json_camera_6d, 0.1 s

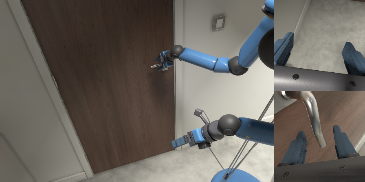R 138 -170 1445, -39 22 90, 26 96 -12, 52. L 193 218 935, -57 45 69, 79 7 61, 94. Camera 1795, -11 -78 -61
{"right": {"position": [0.138, -0.170, 1.445], "rotation": [0.884, -0.188, 0.429, 0.261, 0.958, -0.118], "gripper": 0.052}, "left": {"position": [0.193, 0.218, 0.935], "rotation": [-0.220, -0.892, 0.396, 0.792, 0.073, 0.606], "gripper": 0.094}}

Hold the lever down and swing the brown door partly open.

{"right": {"position": [0.126, -0.164, 1.464], "rotation": [0.853, -0.173, 0.492, 0.263, 0.957, -0.120], "gripper": 0.012}, "left": {"position": [0.193, 0.218, 0.935], "rotation": [-0.220, -0.892, 0.396, 0.792, 0.074, 0.606], "gripper": 0.094}}
